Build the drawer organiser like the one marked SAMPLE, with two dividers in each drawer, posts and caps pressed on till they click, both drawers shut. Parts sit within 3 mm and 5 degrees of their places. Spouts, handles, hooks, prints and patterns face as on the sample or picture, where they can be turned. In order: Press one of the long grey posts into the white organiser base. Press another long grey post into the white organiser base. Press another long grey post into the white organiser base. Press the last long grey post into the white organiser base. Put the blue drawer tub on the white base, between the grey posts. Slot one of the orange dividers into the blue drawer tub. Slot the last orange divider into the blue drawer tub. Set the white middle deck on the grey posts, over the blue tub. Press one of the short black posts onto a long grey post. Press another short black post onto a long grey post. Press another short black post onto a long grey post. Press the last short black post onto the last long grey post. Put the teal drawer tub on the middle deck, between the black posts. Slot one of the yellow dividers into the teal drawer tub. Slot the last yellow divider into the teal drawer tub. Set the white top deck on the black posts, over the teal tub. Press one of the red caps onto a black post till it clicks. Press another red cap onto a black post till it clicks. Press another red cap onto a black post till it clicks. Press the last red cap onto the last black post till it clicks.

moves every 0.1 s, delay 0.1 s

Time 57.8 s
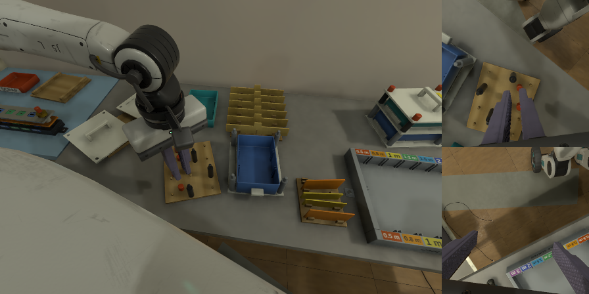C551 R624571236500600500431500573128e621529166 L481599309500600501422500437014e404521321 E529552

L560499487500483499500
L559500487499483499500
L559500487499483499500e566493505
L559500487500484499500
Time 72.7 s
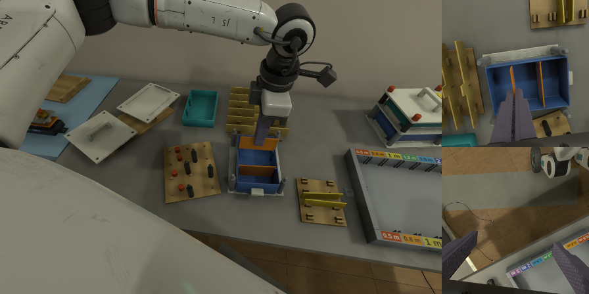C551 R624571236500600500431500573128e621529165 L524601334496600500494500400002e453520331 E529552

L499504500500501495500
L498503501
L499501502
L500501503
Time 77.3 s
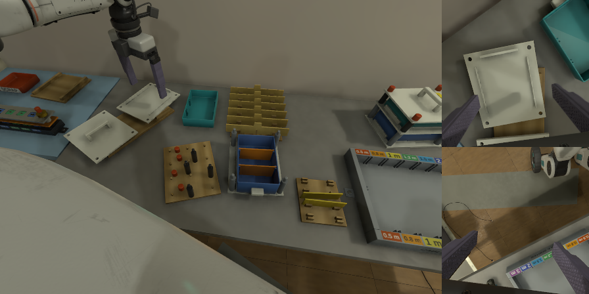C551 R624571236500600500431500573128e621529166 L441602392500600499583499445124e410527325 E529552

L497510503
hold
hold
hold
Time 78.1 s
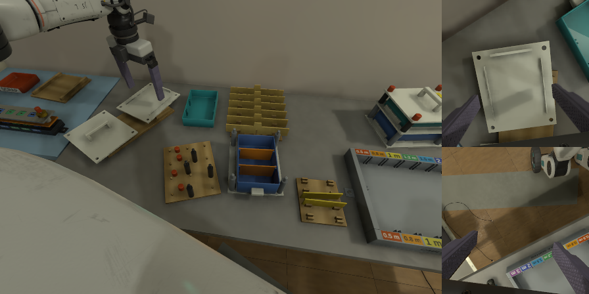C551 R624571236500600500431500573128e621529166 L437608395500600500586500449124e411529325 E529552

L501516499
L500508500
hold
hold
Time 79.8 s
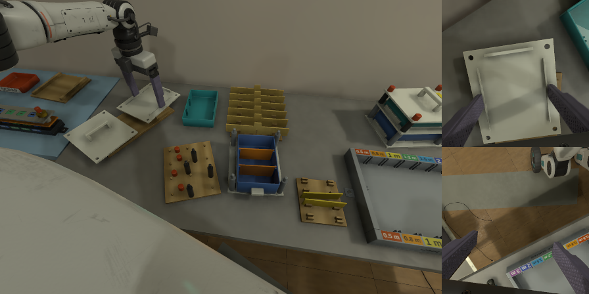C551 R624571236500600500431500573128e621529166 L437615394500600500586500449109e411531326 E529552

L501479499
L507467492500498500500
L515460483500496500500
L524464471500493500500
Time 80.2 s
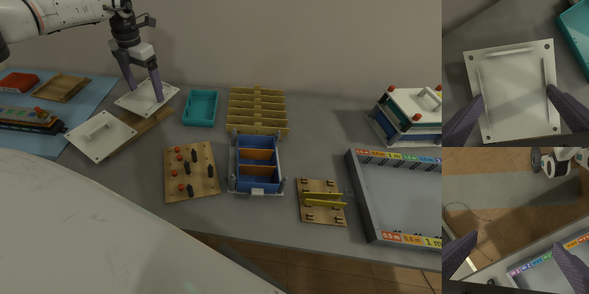C551 R624571236500600500431500573128e621529165 L438609394500600500586500450109e409528324 E529552

L533473460499490500500
L538483454499489500500e489491492
L540491452499489500500e493492494
L540497450499488499500e498496498
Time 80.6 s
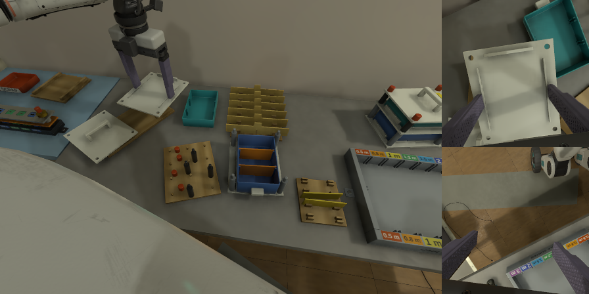C551 R624571236500600500431500573128e621529166 L452594377500600501593501462109e402523320 E529552

L541499450499488499500e503496501
L541500452499489499500e508494504
L539501454498489500500
L533500460499490500500
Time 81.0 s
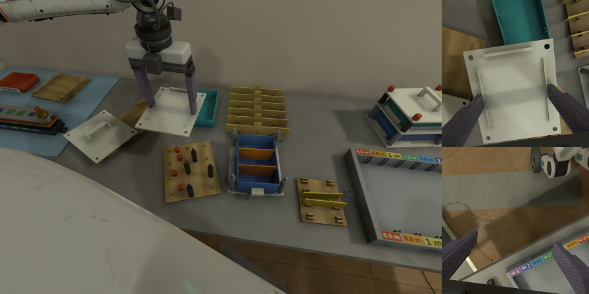C551 R624571236500600500431500573128e621529166 L470593355500600501598500480109e403520320 E529552

L527500468499492499500
L519500478499495499500
L512501486499497499500
L506501493
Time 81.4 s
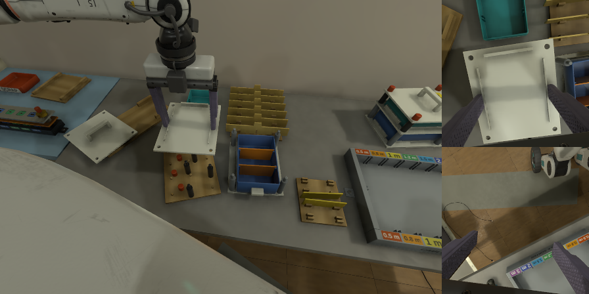C551 R624571236500600500431500573128e621529166 L481593341500600501600500492109e409518323 E529552

hold
hold
hold
L507499498
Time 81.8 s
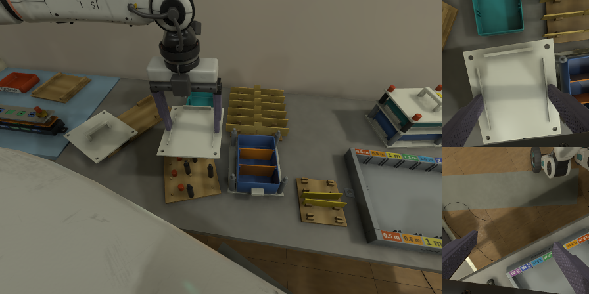C551 R624571236500600500431500573128e621529166 L483593339501600500600499493109e409518323 E529552

L516499496
L525500494
L531500492e530491510
L533500491
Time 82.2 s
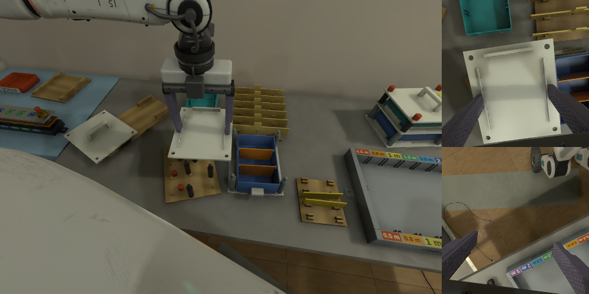C551 R624571236500600500431500573128e621529166 L491593337501600500600499493109e415517326 E529552

L534499492
L534500492
L533501492500500500500
L533501491
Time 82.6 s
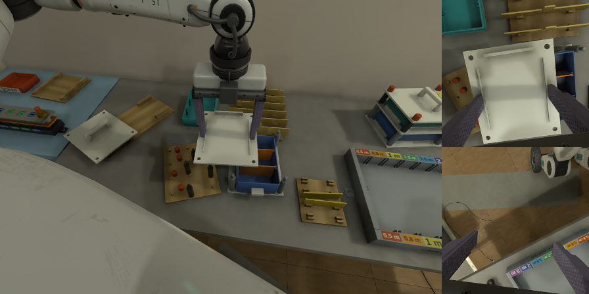C551 R624571236500600500431500573128e621529166 L506594333500600500600500493109e430514329 E529552

L532502492
L527503493
L521504494
L517507496
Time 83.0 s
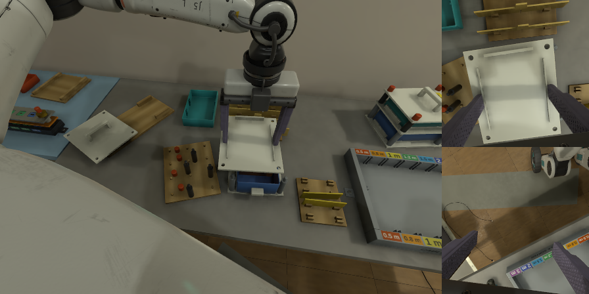C551 R624571236500600500431500573128e621529166 L519595330500600500600500493109e444515331 E529552

L513510497
L508513498
L503513500
L500511500
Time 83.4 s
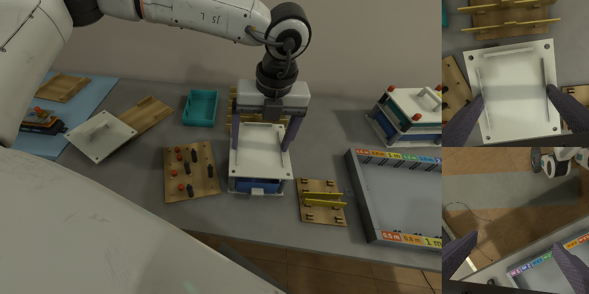C551 R624571236500600500431500573128e621529166 L524599328500600500600500493109e450517331 E529552

L499508500
L500504500
hold
hold
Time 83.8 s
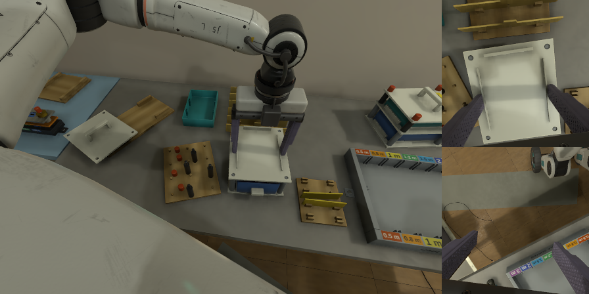C551 R624571236500600500431500573128e621529166 L524603328500600500600500493109e450519331 E529552

hold
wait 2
L500504500
L500508500
L500506500
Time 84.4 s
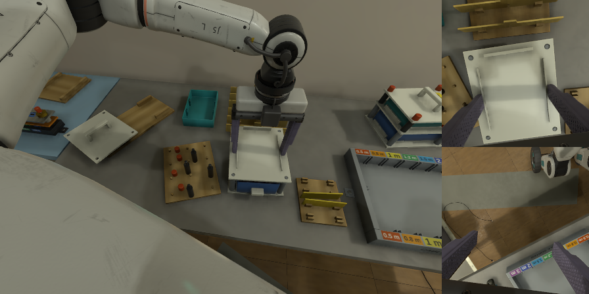C551 R624571236500600500431500573128e621529166 L524603328500600500600500493109e451519332 E529552

L500502500
hold
hold
hold
L500500500500500500515
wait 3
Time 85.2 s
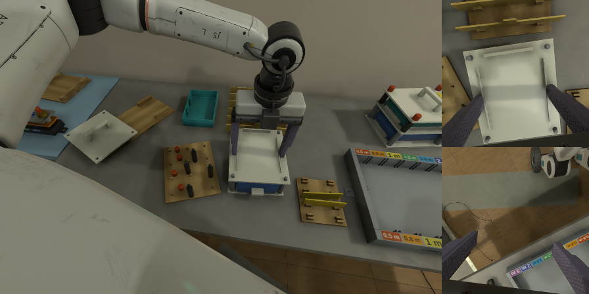C551 R624571236500600500431500573128e621529166 L524605328500600500600500493109e451520332 E529552

hold
hold
L499495499500500500492e500494499
L498487499
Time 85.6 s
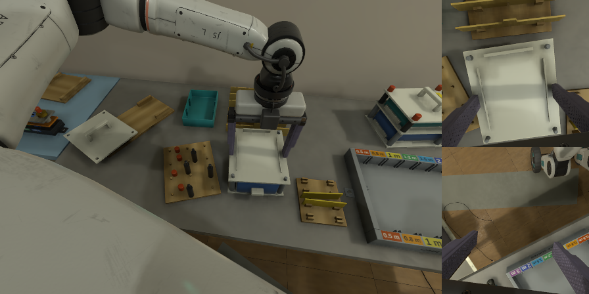C551 R624571236500600500431500573128e621529166 L524605328500600500600500493124e451520332 E529552

L489481498500499500500
L474479494
L459483490500498500500
L448492488500497501492
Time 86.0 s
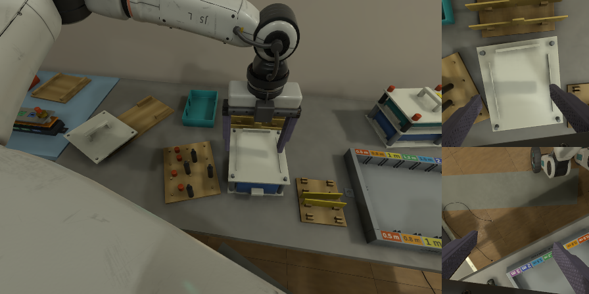C551 R624571236500600500431500573128e621529166 L518598327501600500600499494116e444515331 E529552

L449501488499497501500
L457508489499498501492
L471512492500498501500
L486514496500499501492
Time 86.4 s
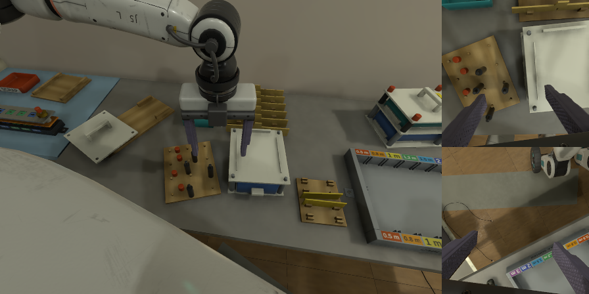C551 R624571236500600500431500573128e621529165 L497597322501600500600499498100e423516328 E529552

L495511499
L498505500499500501492
hold
L500500500500500500492
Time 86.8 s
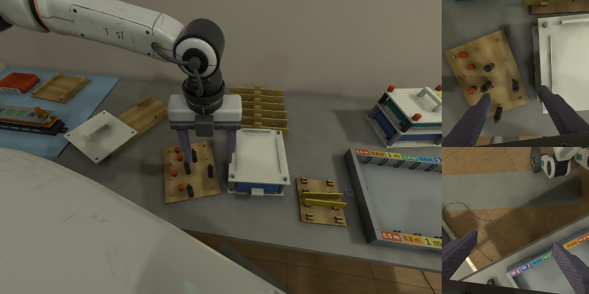C551 R624571236500600500431500573128e621529165 L493601321500600500600500499084e420518328 E529552

hold
L500500500500500500492
hold
L500500500500500500492
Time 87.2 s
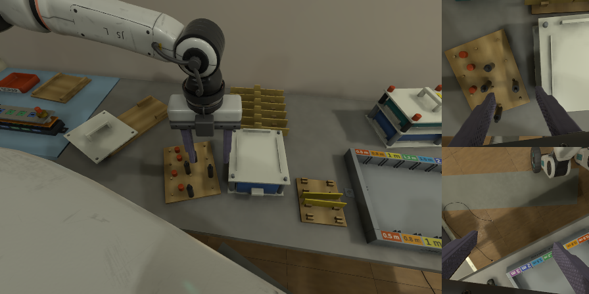C551 R624571236500600500431500573128e621529166 L493601321500600500600500499068e420518328 E529552

hold
L500500500500500500492
hold
L500500500500500500492
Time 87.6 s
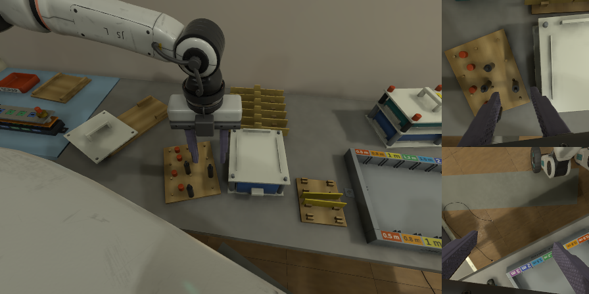C551 R624571236500600500431500573128e621529166 L493601321500600500600500499052e420518328 E529552

hold
L500500500500500500492
hold
L500500500500500500492
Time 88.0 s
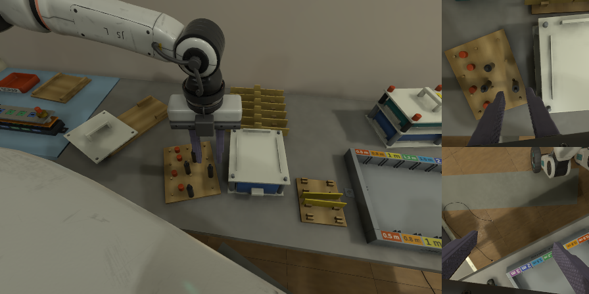C551 R624571236500600500431500573128e621529166 L493601321500600500600500499036e420518328 E529552

hold
L500500500500500500493
hold
hold
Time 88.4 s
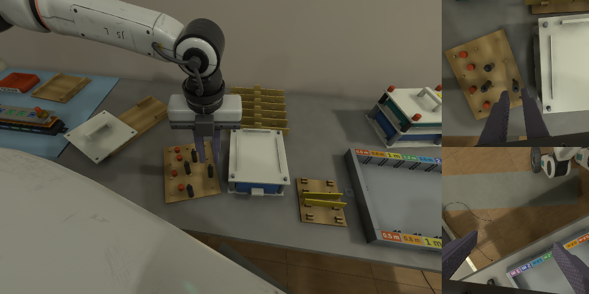C551 R624571236500600500431500573128e621529166 L493601321500600500600500499021e420518328 E529552

L500505500
L501510500e503500501
L501515500
L501517500
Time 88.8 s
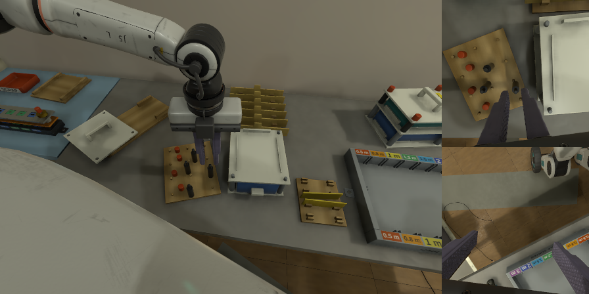C551 R624571236500600500431500573128e621529166 L493604321500600500600500499021e421518328 E529552

L500515500
L500510500
hold
L500501500
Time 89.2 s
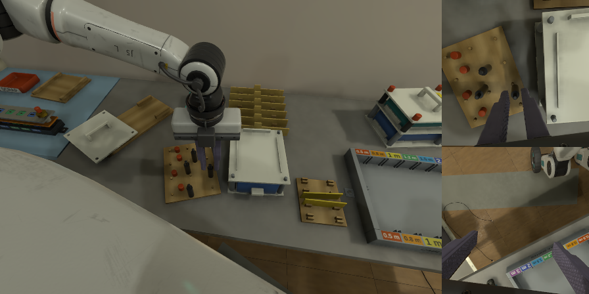C551 R624571236500600500431500573128e621529166 L493610321500600500600500499021e422521329 E529552

L500500500500500500479
hold
hold
hold
hold
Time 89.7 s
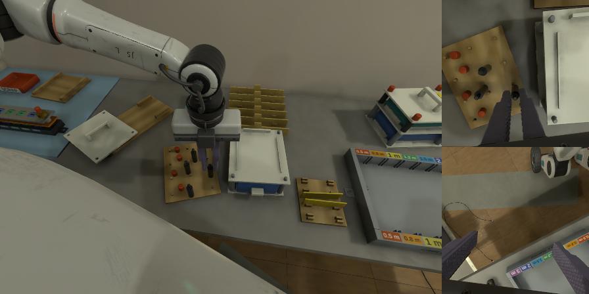C551 R624571236500600500431500573128e621529166 L493610321500600500600500499007e422521329 E529552

hold
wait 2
L500491500
L500480500
L501467500
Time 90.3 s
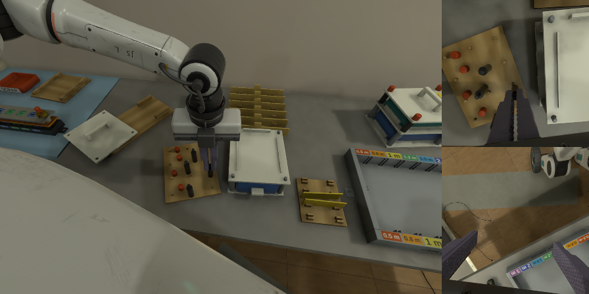C551 R624571236500600500431500573128e621529166 L493608321500600500600500499006e422520328 E529552

L502456498
L505450496e500476494
L509450494
L515461490
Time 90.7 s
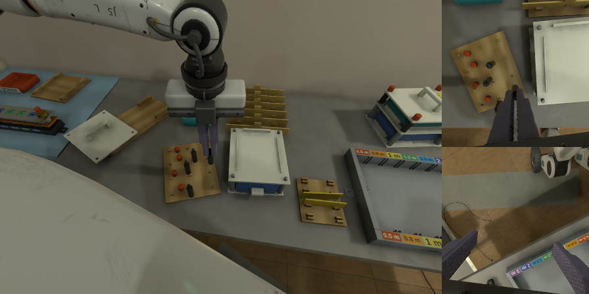C551 R624571236500600500431500573128e621529166 L495590320500600500600500499006e420512326 E529552

L520476486
L523491483
L524503483
L517510489
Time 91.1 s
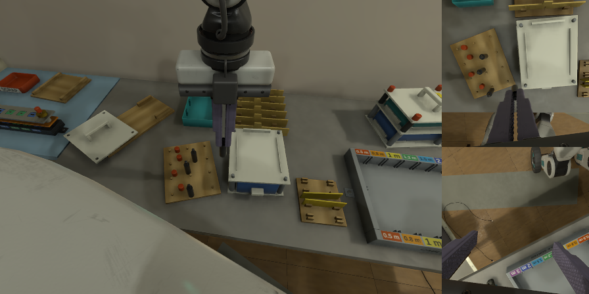C551 R624571236500600500431500573128e621529166 L503578314499600500600501499006e429505326 E529552

L508511495
L502507498
hold
hold
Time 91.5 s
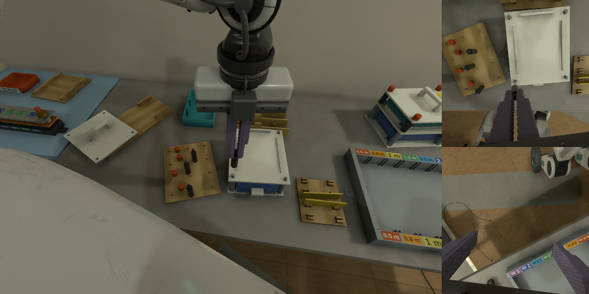C551 R624571236500600500431500573128e621529166 L507582311500600500600500499006e435506327 E529552

L500508501
L500517501
L500521500
L499520500
